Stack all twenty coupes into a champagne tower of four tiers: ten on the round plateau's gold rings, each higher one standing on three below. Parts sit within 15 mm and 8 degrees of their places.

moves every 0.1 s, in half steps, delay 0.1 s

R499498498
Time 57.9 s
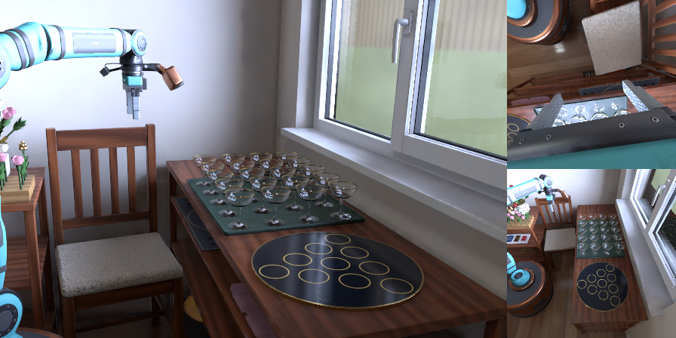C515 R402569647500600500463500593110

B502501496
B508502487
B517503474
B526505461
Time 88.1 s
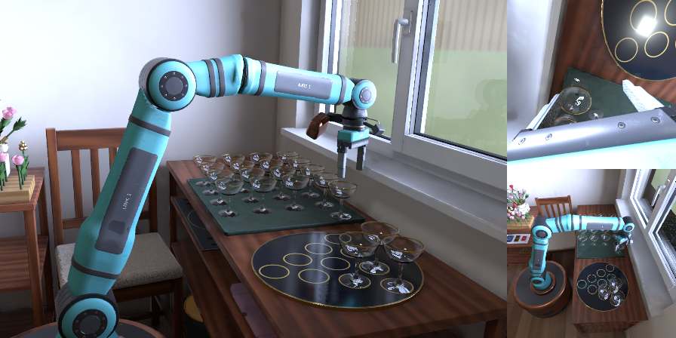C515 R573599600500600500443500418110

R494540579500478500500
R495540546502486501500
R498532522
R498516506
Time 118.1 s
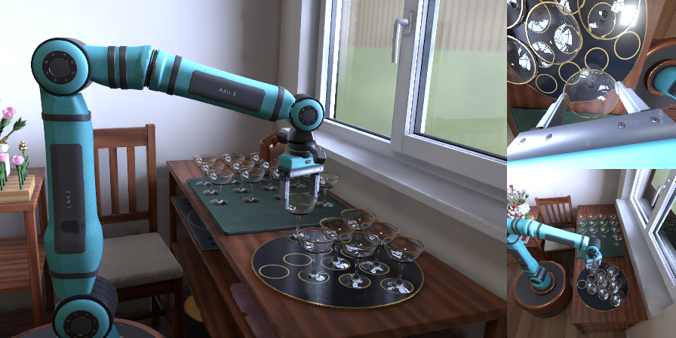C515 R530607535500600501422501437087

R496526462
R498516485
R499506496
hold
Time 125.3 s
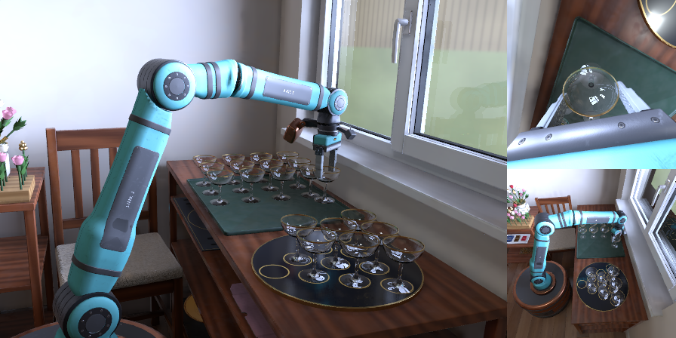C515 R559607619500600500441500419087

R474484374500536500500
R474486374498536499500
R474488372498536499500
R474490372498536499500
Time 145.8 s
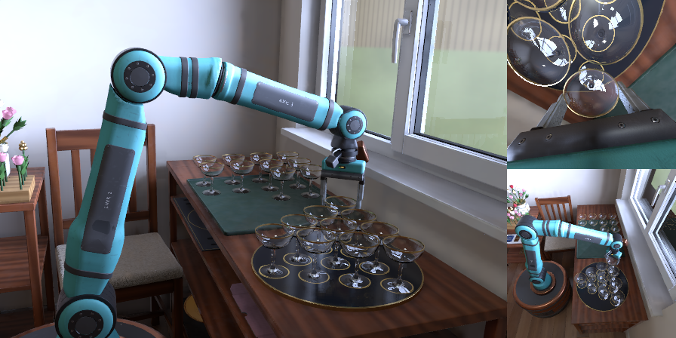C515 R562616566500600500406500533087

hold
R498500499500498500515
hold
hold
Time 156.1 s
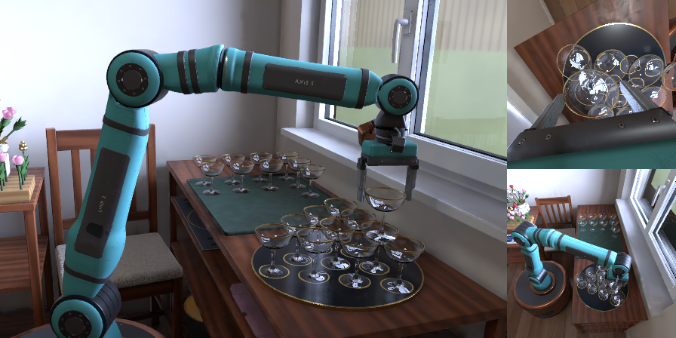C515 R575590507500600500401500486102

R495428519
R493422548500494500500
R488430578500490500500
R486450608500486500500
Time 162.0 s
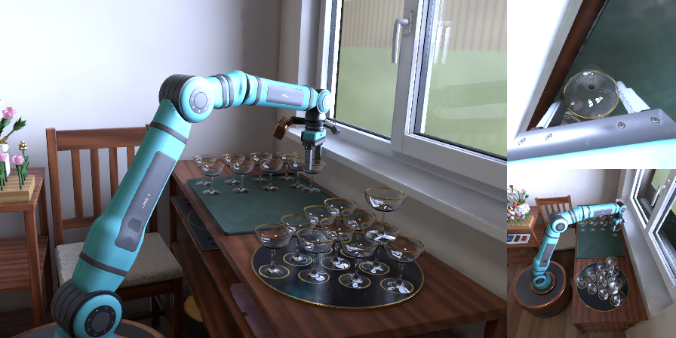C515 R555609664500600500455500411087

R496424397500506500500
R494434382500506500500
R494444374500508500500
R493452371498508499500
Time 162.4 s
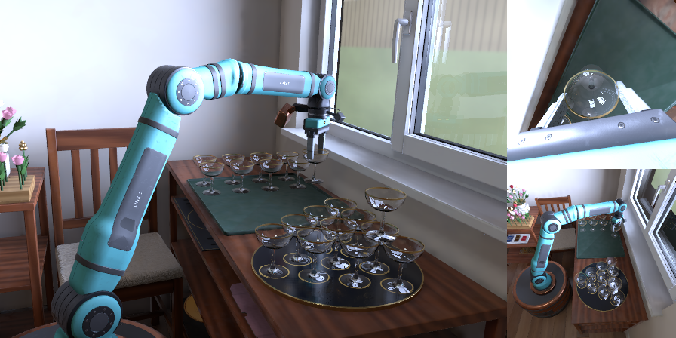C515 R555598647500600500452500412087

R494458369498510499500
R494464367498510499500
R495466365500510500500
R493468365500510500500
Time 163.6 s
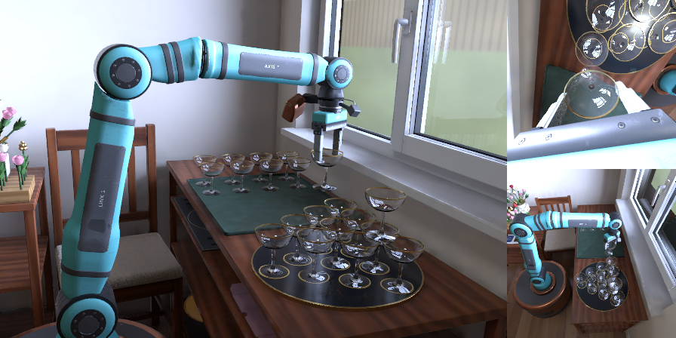C515 R553584576500600501435500424087

R495482363498512499500
R495486363498510499500
R495486363498510499500
R493488363498510499500
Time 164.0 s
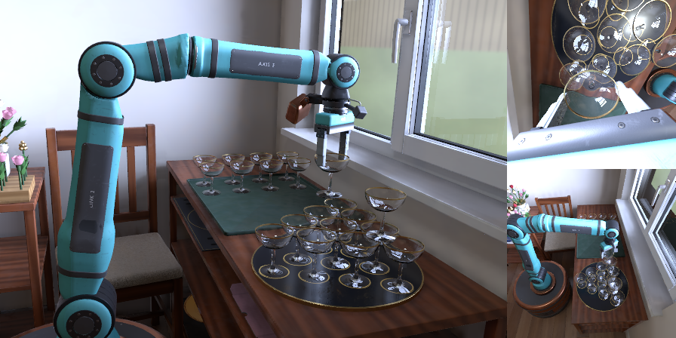C515 R552581549500600501430500429087

R494490361498510499500
R494494361500508500500
R496500370500508500500
R496508384498506499500
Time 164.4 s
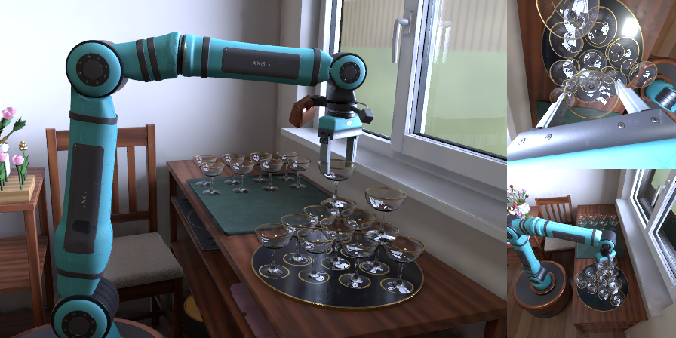C515 R551580527500600501426501432087

R497516410498506499500
R498520441
R498518470
R499510489
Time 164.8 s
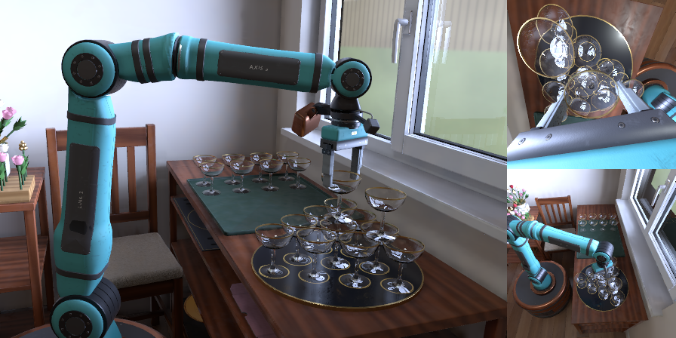C515 R551584512500600501424500435087

hold
hold
R500508500
R500520500
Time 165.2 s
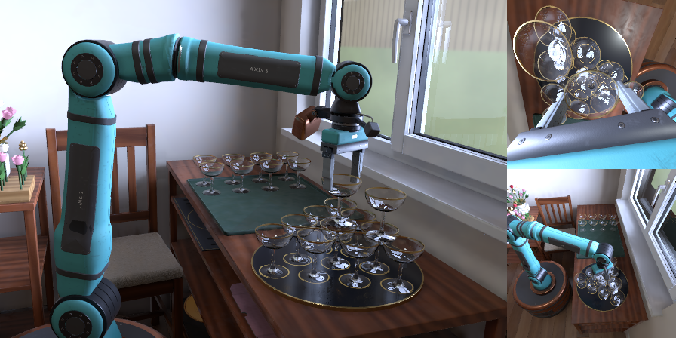C515 R551585511500600500424500435087

R498528499
R498524499
R498516499
R498510499
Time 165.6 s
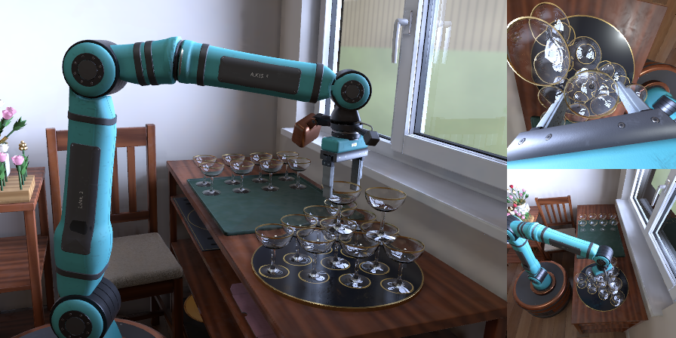C515 R551590511500600500424500435087

hold
R498500499500500500515
R498498499
hold
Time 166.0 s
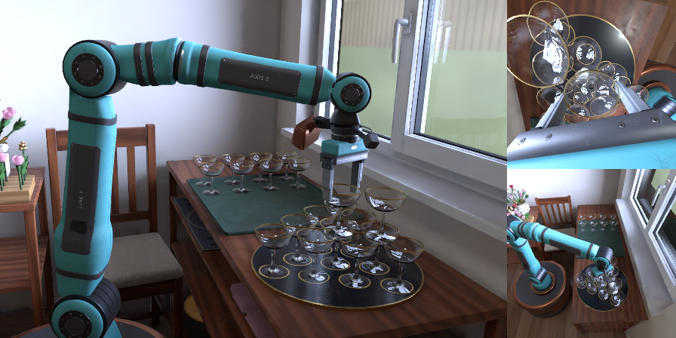C515 R551590511500600500424500435102

hold
R498496499
R498486499
R498472499
R498448499
R496428501
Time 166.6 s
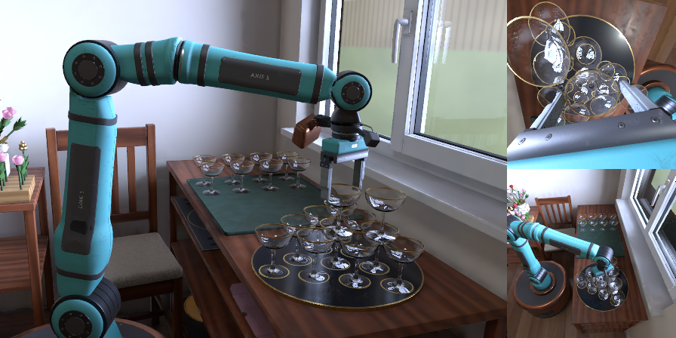C515 R551589511500600500424500435102

R490426514500502500500
R481436530500504500500
R467458559500508500500
R453478584500512500509
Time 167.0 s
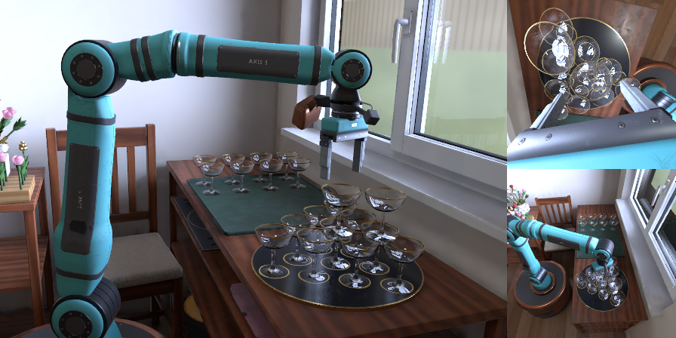C515 R550576514500600500423500436102

R439494605500518500500
R434504614500520500500
R434510616500522500500
R435514617500522500500
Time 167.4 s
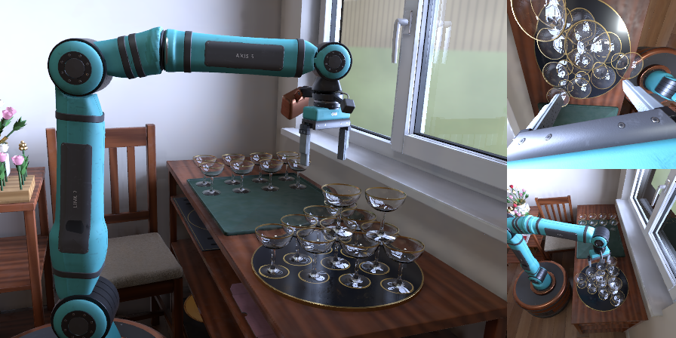C515 R539575533500600499417500444110

R435518617502524501500
R435520617502526501500
R436522615502526501500
R434522614502528499500
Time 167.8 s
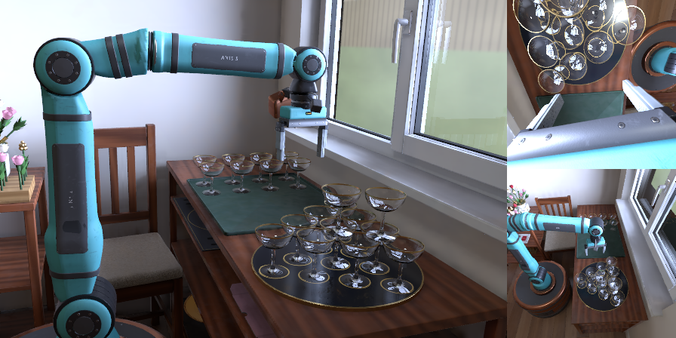C515 R530578551500600499410499456110

R434524614502528499500
R434524614502528501500
R435526617502528501500
R435526617502528501500
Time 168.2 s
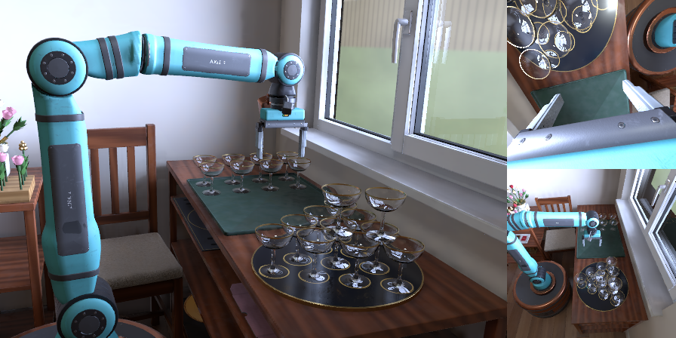C515 R517583574500600499403500474110

R436528615502530501500
R436526615502530501500
R436528615502530499500
R435528617502528499500
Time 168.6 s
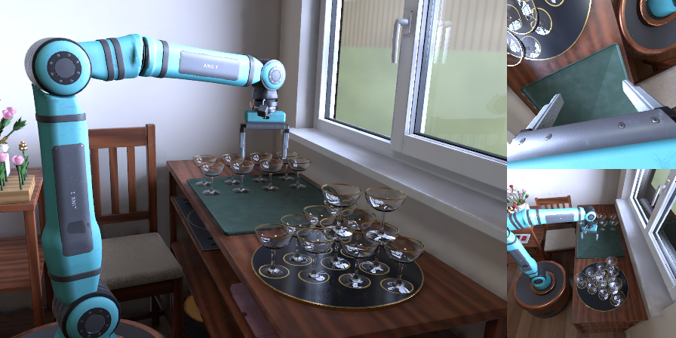C515 R507588592500600499400499490110

R434530614502528501500
R436530615502528501500
R436530615502528501500
R436528615502528501500
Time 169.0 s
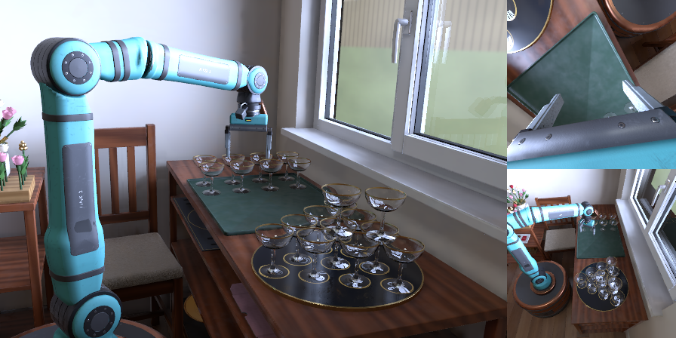C515 R496593613500600499400500508110

R436530615502528501500
R436530615502526501500
R436530615502524501500
R436530615502522501500
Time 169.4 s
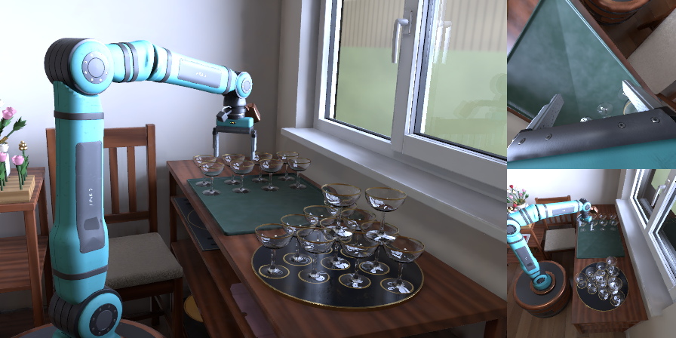C515 R485599633500600499403500525110

R436530615502522501500
R437530613502520501500
R441526604502518501500
R449522590502514501500
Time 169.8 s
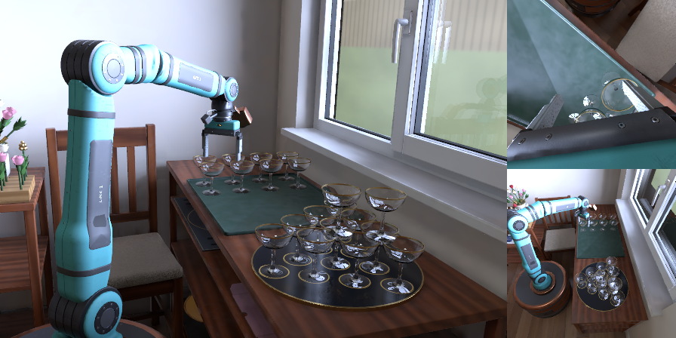C515 R472605656500600500408500539110

R463516564502510501500
R475510543
R486504521500502500500
hold
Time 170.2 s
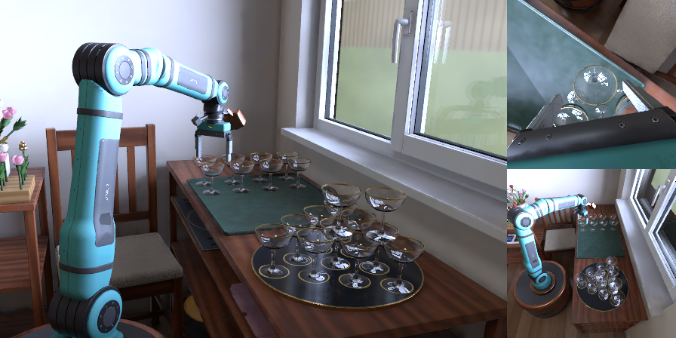C515 R466608667500600500410500544110

hold
hold
R499512498
R499526498
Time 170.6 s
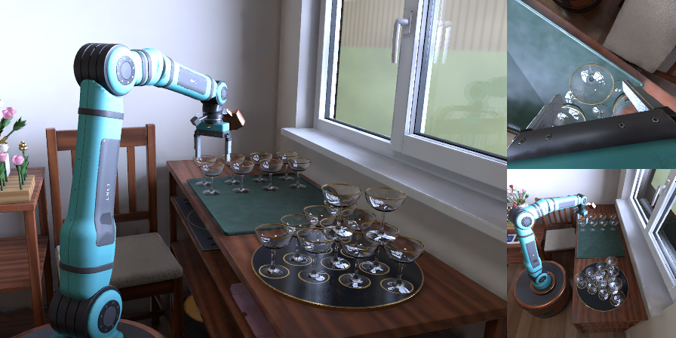C515 R466609668500600500410500545110

R498540499
R498542499
R496534499
R497522497
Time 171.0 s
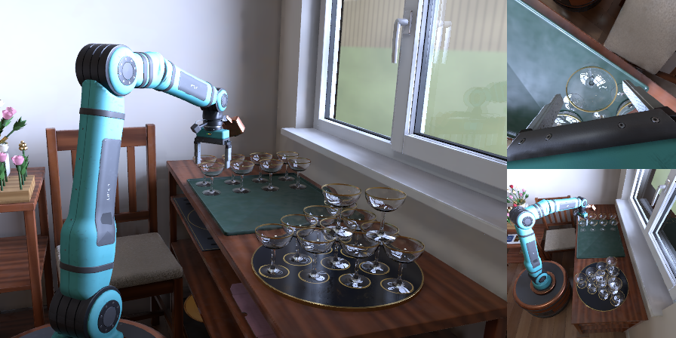C515 R466616668500600500410500544110

hold
R499502498
hold
R498498499502500499472
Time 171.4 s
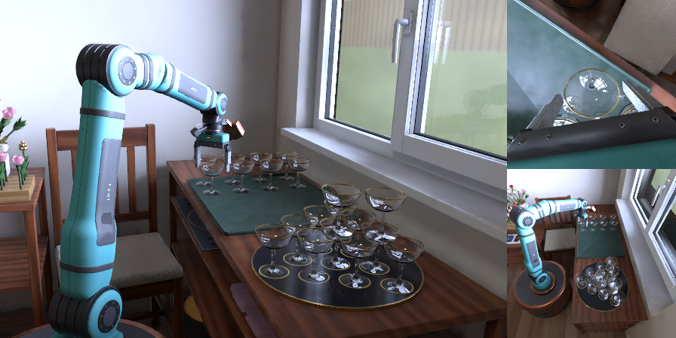C515 R466618668500600500410500544110

hold
hold
hold
R498490499
R498480499
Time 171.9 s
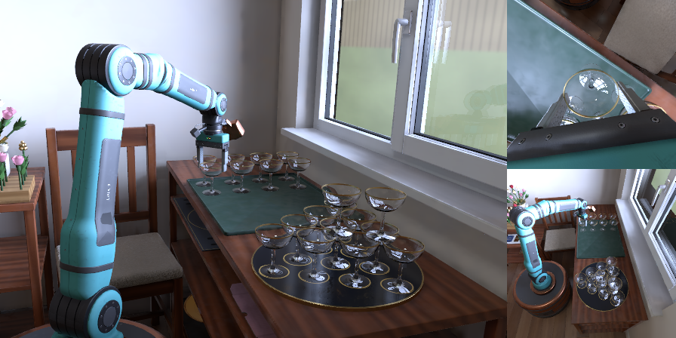C515 R466618668500600501410500544087

R503466488500500500500
R513456468
R526450439
R539448415
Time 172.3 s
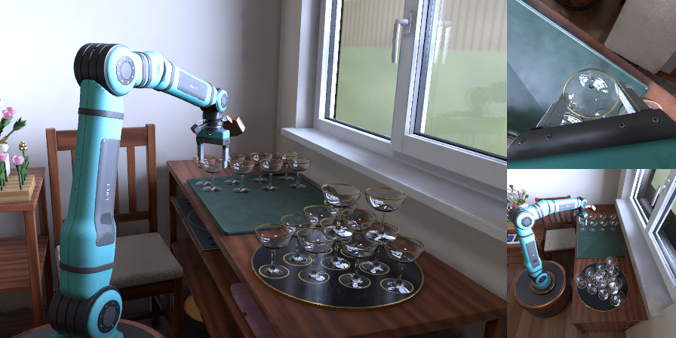C515 R467612665500600501410500544087

R548450397500498500500
R554454391
R557458389
R557460389498498499500
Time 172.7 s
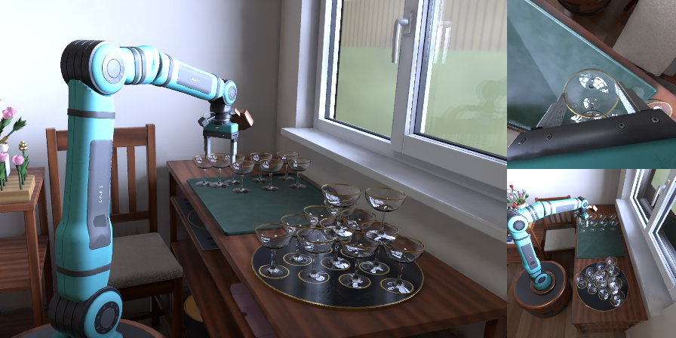C515 R476604647499600501410499544087

R559462388
R561462388499496498500
R563464389
R565464390499496498500
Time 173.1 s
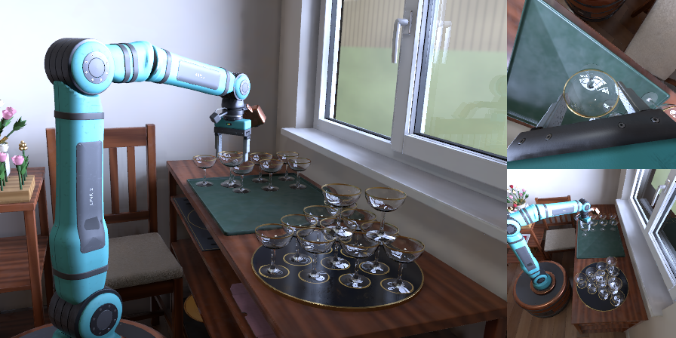C515 R486599630499600501410499543087

R566466392
R566466392498496499500
R568466393
R570466393500496500500
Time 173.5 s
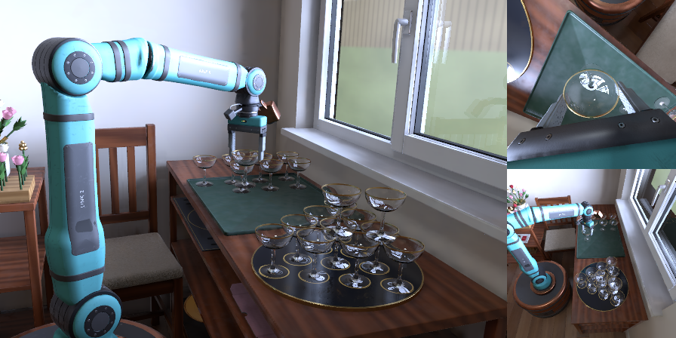C515 R499592608500600501409499540087

R572468394
R574468394498496499500
R576468395
R577468397498496499500
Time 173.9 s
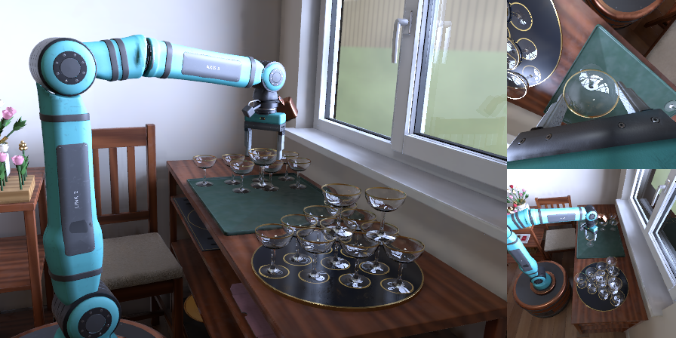C515 R512587590499600501408499539087

R579470398
R581470398499496498500
R581472398
R582472401499496498500
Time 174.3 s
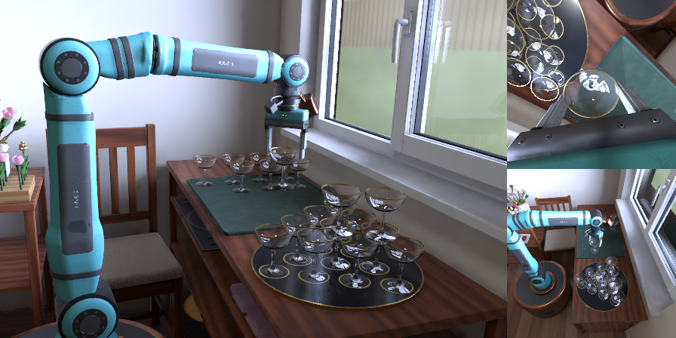C515 R527582572500600501407499537087

R584474401
R586476402
R588480402498498499500
R590484403498496499500
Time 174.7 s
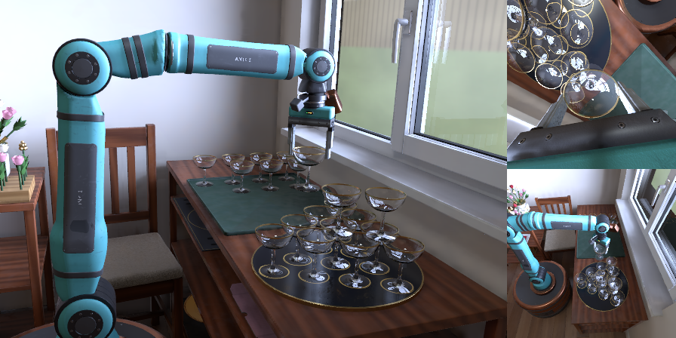C515 R542578555500600501406500535087

R591492405
R591500405
R584514416500498500500
R572528429
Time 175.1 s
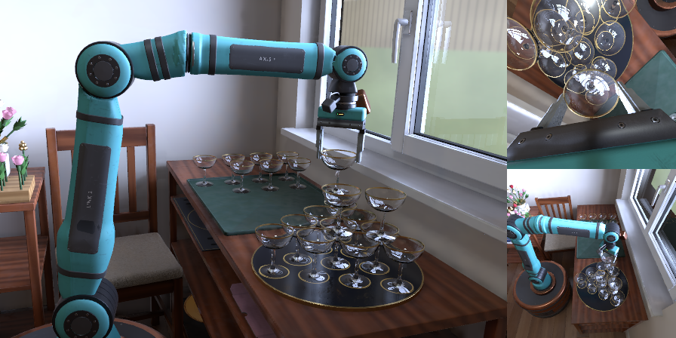C515 R556577540500600501406500534087

R549536452
R527534472
R510524488
hold
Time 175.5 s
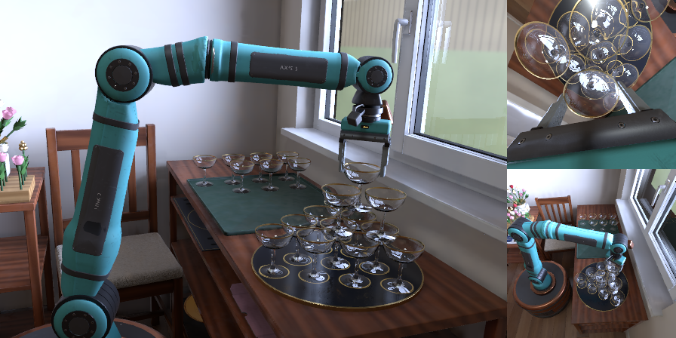C515 R567583530500600501406499533087

hold
hold
R499508498
R497520497
